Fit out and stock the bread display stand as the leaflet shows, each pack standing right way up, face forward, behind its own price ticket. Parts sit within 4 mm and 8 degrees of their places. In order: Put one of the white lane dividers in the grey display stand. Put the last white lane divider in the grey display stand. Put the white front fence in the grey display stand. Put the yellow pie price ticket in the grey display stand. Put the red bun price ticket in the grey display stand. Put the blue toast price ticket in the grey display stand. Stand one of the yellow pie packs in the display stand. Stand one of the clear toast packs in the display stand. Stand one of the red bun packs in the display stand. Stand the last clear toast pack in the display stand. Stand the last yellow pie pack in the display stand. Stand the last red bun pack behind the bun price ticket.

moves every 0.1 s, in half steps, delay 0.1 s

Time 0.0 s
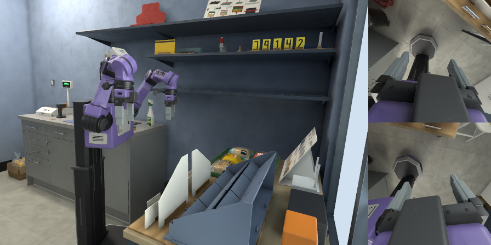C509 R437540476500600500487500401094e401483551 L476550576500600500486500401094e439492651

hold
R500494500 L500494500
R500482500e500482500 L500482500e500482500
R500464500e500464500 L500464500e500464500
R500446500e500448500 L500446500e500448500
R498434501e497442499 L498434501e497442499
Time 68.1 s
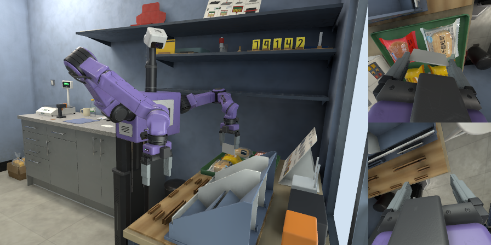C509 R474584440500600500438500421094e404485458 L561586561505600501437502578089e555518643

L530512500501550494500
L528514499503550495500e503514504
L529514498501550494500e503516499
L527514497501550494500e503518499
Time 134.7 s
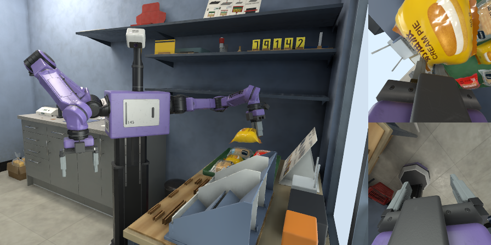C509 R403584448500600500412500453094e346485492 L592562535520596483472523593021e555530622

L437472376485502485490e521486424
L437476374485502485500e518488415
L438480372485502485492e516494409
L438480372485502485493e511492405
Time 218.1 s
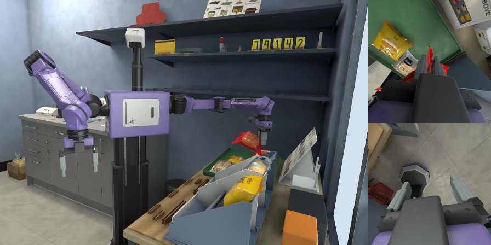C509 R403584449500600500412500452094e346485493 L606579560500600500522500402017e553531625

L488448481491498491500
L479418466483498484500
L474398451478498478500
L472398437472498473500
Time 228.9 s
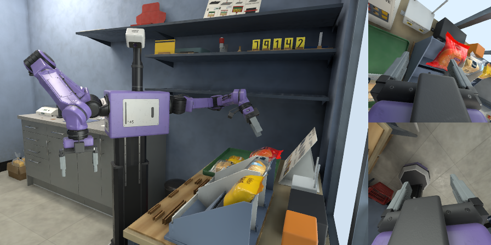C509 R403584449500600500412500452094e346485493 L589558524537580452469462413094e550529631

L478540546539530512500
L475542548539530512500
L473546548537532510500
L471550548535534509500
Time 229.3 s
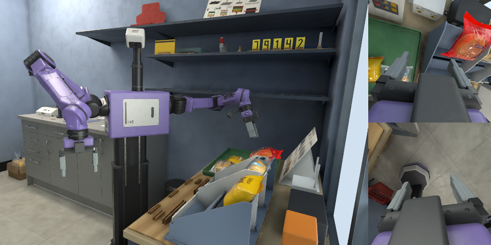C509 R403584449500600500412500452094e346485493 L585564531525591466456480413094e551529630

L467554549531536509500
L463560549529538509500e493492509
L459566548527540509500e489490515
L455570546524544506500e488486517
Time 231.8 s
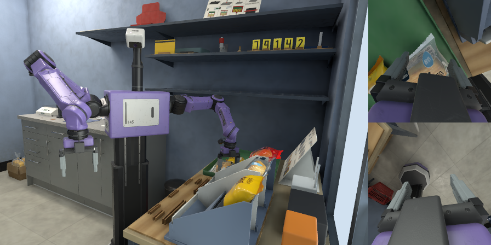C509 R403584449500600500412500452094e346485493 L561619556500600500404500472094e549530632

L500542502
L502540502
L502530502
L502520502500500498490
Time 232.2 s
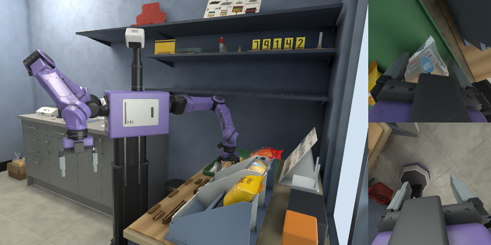C509 R402584449501600500412500453094e346485493 L561625556500600500404500472094e551532630

L502512504500500500490
L501510506500500500490
L501508506500500500490
L502508504500500500490
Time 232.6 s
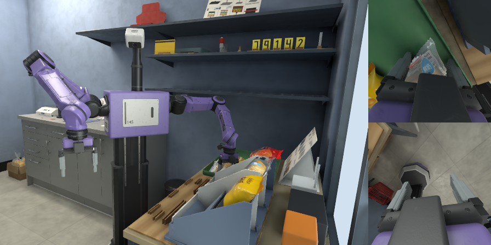C509 R402584449501600500412500453094e346485493 L561626556500600500404500472084e551532630

L502508504500500500490
L500508502500500500490
L500508504500500500490
L500508504500500500490
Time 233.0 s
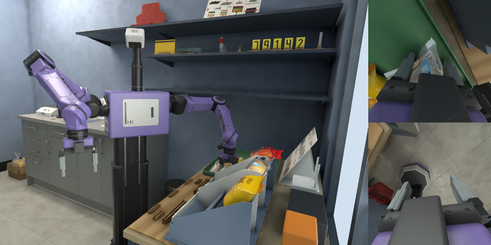C509 R402584449500600500412500452094e346485493 L561626556501600500404500472068e551532630

L500508504500500502490
L500506502500500502490
L498506502500500502490
L498506502500500502490
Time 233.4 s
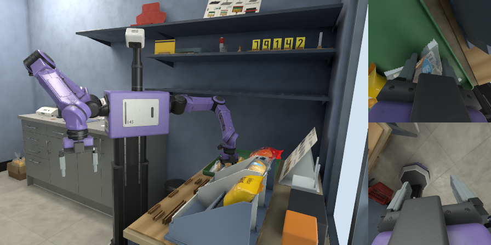C509 R402584449500600500412500452094e346485493 L561626556501600500404501472057e551532630

L498506502500500502490
L498506502500500502490
L498506502500500502490
L498508502500500502490
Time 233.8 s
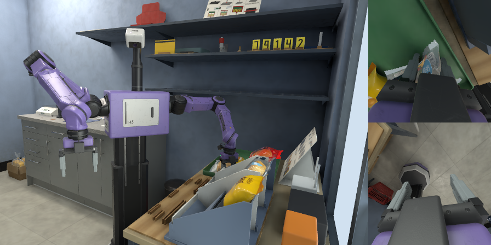C509 R402584449500600500412500452094e346485493 L561626556501600500404501472048e551532630

L498508502500500502490
L498506502500500502490
L498506502500500502490
L498506502500500502490
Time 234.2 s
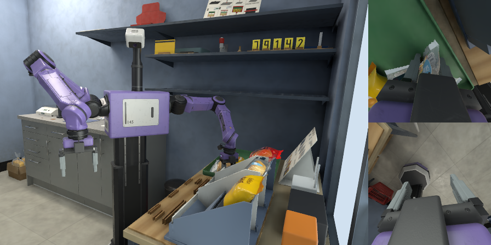C509 R402584449500600500412500452094e346485493 L561626557501600500404501472043e551532630

L498506502500500502490
L498506500500500502490
L498506500500500502490
L498506500500500502490
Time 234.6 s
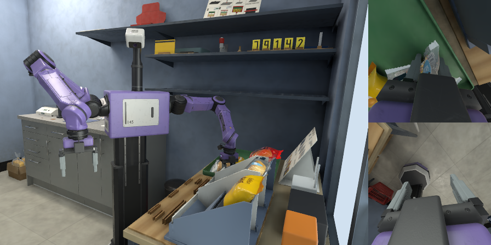C509 R402584449500600500412500452094e346485493 L561626557501600500404501472039e551532630

L498506502500500502490
L498506502500500502490
L498496502500500502490
L498474500
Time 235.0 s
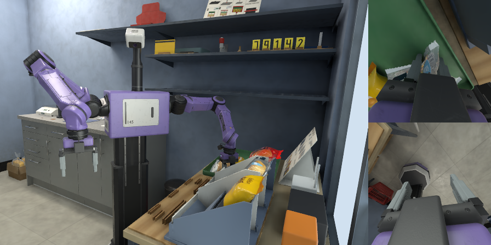C509 R402584449500600500412500452094e346485493 L561626557501600500404501472036e551532630

L498452500
L498432500
L500422500500500500490
L500418500500500500490
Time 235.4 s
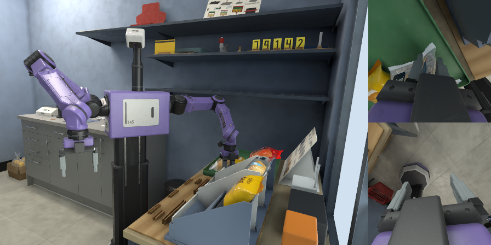C509 R403584449500600500412500453094e346485493 L561620556500600500404500472032e550531632

L500418498500500500490
L502418496500500500490e489480515
L505412494500500500490
L507406491502500500490
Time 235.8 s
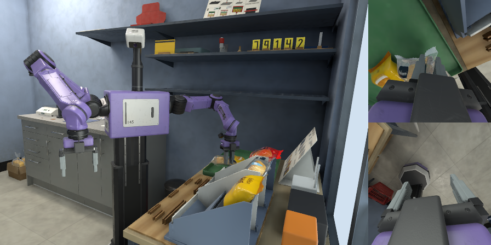C509 R403584449500600500412500452094e346485493 L561607556501600499404500472023e547528636

L509400489502500500490
L511396485500500500490
L512402483500500500491
L509416485500500502491
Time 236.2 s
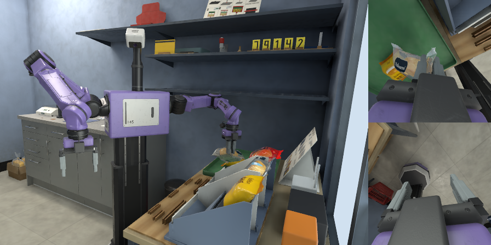C509 R403584449500600500412500452094e346485493 L562591555501600499404501472017e547526637

L507440489502500502492
L505466494502500500492
L500486498502500500492
L500496500500500500493
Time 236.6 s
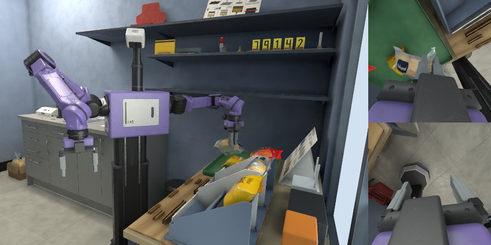C509 R403584449500600500412500452094e346485493 L564580553500600500404500472014e548527635

L500500500500500500494
L500500500500500500494
L500500500502500500494
L500500500502500500495
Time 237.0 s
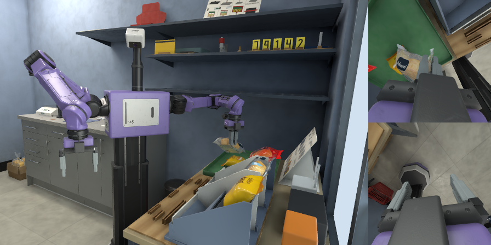C509 R403584449500600500412500452094e346485493 L564579552500600499404500472010e548527635

hold
L500500500500500500495
hold
hold
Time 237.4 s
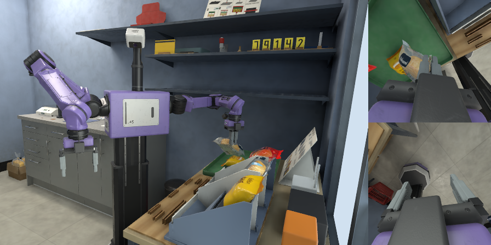C509 R403584449500600500412500452094e346485493 L564579552500600500404500472009e548527635

hold
hold
hold
hold
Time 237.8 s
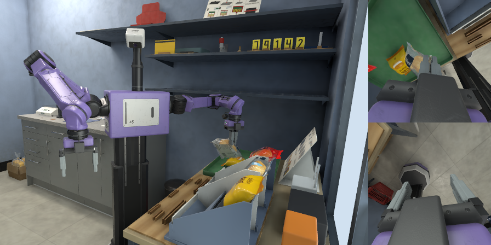C509 R403584449500600500412500452094e346485493 L564579552500600500404500472007e548527635

hold
hold
hold
hold
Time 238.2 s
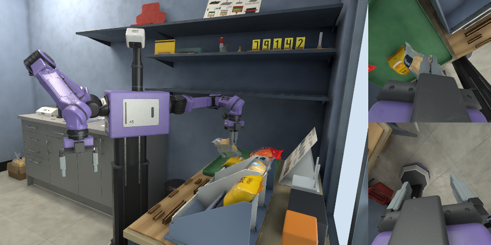C509 R403584449500600500412500452094e346485493 L564579552500600500404500472007e548527635

hold
hold
hold
hold
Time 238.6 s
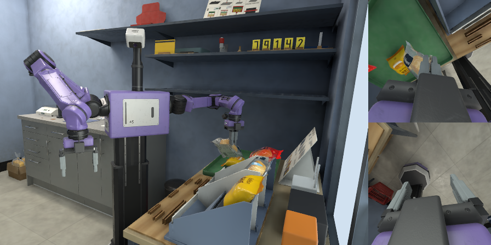C509 R403584449500600500412500452094e346485493 L564579552500600500404500472007e548527635

hold
hold
hold
hold
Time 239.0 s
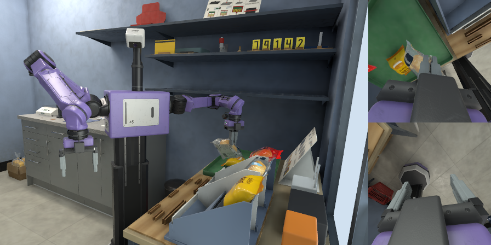C509 R403584449500600500412500452094e346485493 L564579552500600500404500472007e548527635

L526500502500496500500
L556500503500492500500
L588502504500488500500
L606502504500486500500
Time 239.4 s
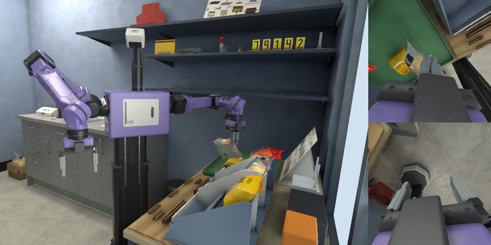C509 R402584449500600500412500452094e346485493 L567579553500600500404500470007e548527634

L616504505500484498500
L618504505500484498500
L616510505500484498500
L610518504500486498500
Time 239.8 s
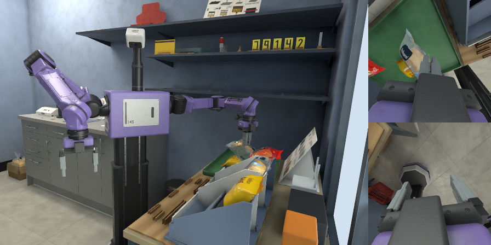C509 R403584449500600500412500452094e346485493 L585580553500600500407499463007e551529630

L592536505500490498500
L572554505500494498500
L550570503500496498500
L534578499
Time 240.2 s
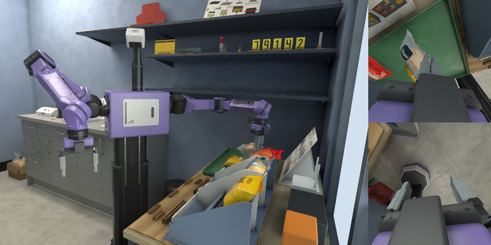C509 R403584449500600500412500452094e346485493 L601585554499600500410499457007e554532623

L519574492
L507568485
L496564478
L492560473
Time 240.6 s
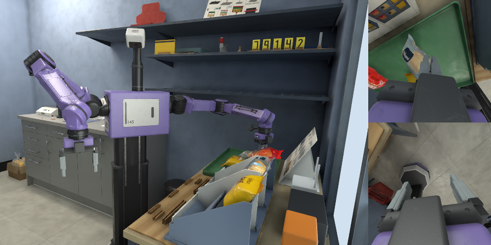C509 R403584449500600500412500452094e346485493 L605597553500600500410500456007e555535619

L489558471
L489556471e504524476
L490558473
L492556475
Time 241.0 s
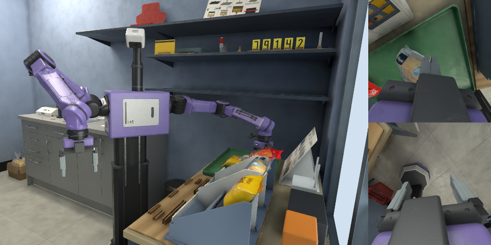C509 R403584449500600500412500452094e346485493 L604607548500600500410500456004e556537616

L494552479
L494548483
L493546485500500500490
L493544485
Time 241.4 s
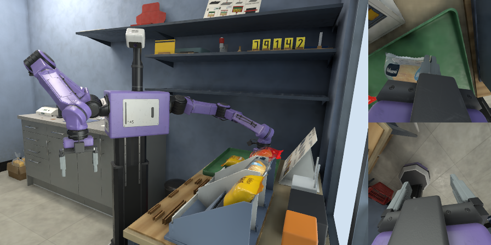C509 R403584449500600500412500452094e346485493 L603616544500600500410500456004e557541612

L495544487
L497540490500500500540
L497528492500500500540
L498516496500500500540
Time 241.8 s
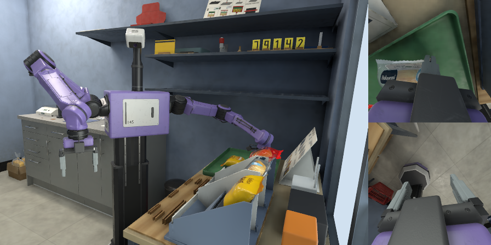C509 R403584449500600500412500452094e346485493 L602623542500600500410500456011e557544609

L498506498498500500520
hold
hold
L500496500500500500534
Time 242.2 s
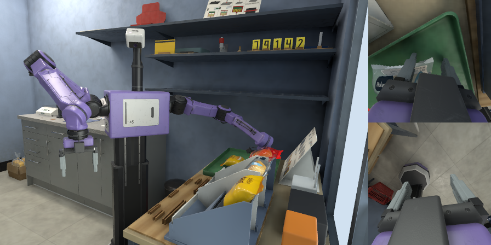C509 R403584449500600500412500452094e346485493 L602625542500600500410500456060e557544608

L500478500
L500458500
L500440498500506500500
L498428498500514500500
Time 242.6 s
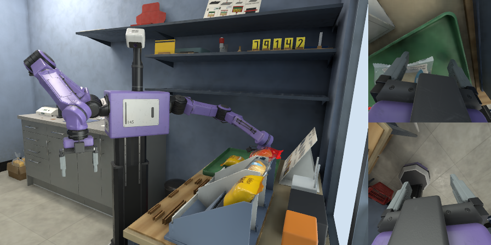C509 R403584449500600500412500452094e346485493 L602622542500600500410500456094e557543609

L497422492500526500500
L495422489500534500500
L495432489500534500500e500494504
L497446492500528500500
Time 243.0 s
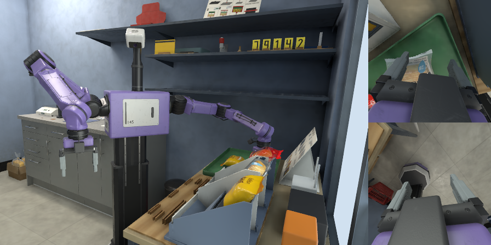C509 R403584449500600500412500452094e346485493 L601610541500600499406500467094e557540611

L496468496502518500500
hold
L500494498
hold
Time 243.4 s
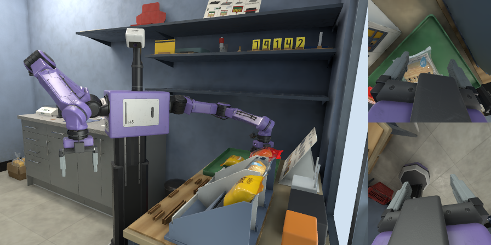C509 R403584449500600500412500452094e346485493 L601603540500600500402500479094e557540611

hold
hold
L497506514500510500500
L495514530500518500500
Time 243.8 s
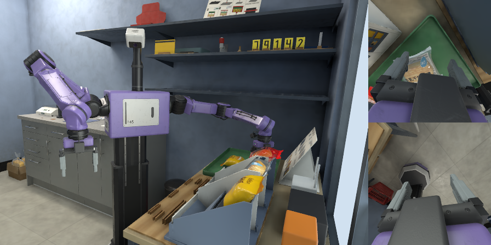C509 R403584449500600500412500452094e346485493 L601603539500600500402500479094e557540611

L492522547500530500500
L490530559500536500500
L490542561500538500500
L491554555500534500500
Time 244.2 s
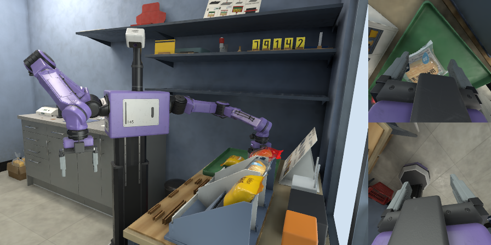C509 R403584449500600500412500452094e346485493 L600607547500600500400500496094e556538616

L492562537500524500500
L496562520
L499554508
L500546502
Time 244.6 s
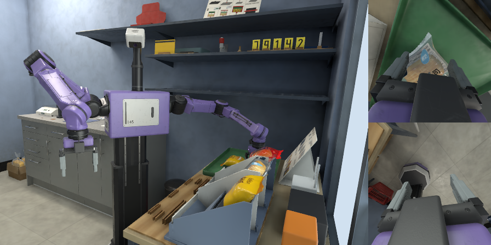C509 R403584449500600500412500452094e346485493 L599617553501600500400501509094e555537620

L500540500
L500538500
L500536500
L502536502500500500500
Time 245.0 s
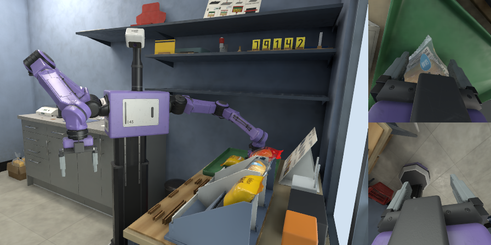C509 R402584449501600500412500453094e346485493 L599623553500600500400500509094e555539619

L502530502
L502522502500500500490
L502514502500500500490
L502512502500500500490
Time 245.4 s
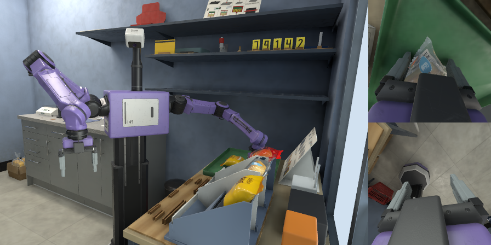C509 R402584449501600500412500453094e346485493 L599626553500600500400500509085e555540617

L502510502500500500490
L504510502500500500490
L504510502500500500490
L504510502500500498490
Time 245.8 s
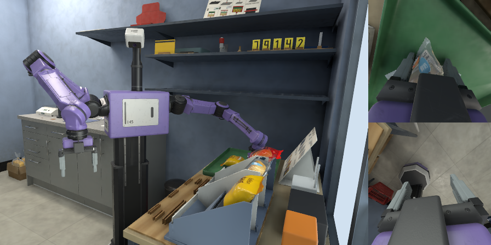C509 R402584449501600500412500453094e346485493 L598626552500600500400500509070e555540617

L502510502500500498490
L502510502500500498490
L502508502500500500490
L502510502500500500490
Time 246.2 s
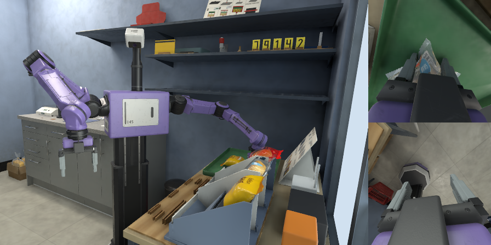C509 R402584449501600500412500452094e346485493 L599626552500600500400500509058e555540617

L502510504500500500490
L502510504500500500490
L502508504500500500490
L500508502500500502490
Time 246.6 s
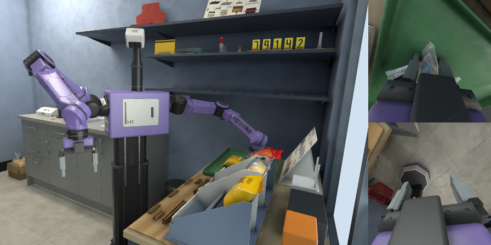C509 R402584449500600500412500452094e346485493 L599626553501600500400501509045e555540617

L500508502500500502490
L500508502500500502490
L500508504500500502490
L502508504500500502490
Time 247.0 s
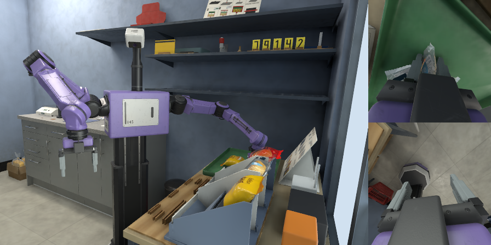C509 R402584449501600500412500452094e346485493 L599626552501600500400501509035e555540617

L502508504500500502490
L502508504500500500490
L500506502500500500490
L500506502500500500490
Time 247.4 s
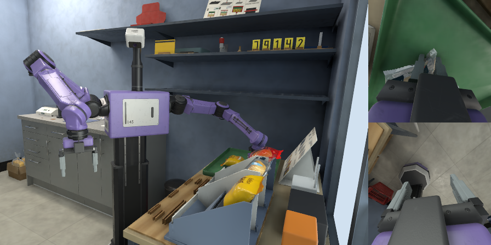C509 R402584449500600500412500452094e346485493 L599626553501600499400501509023e555540617

L500506502500500502490
L500506502502500502490
L500508504502500502490
L502508504502500500492
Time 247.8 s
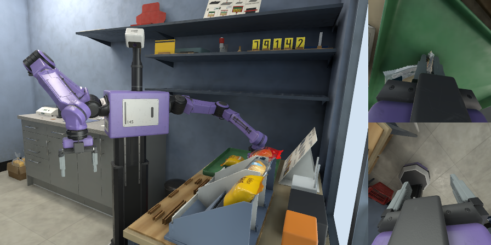C509 R402584449501600500412500452094e346485493 L599626552501600500400501509015e555540618

L502506504500500500493
L502504504500500500493
L502504502500500500493
L502506502500500502494
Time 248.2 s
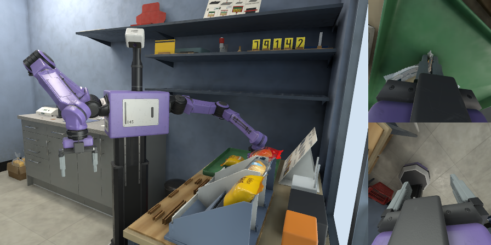C509 R402584449501600500412500452094e346485493 L599626553501600500400501509011e555540618

L502506502500500502494
L502506502502500500494
hold
hold
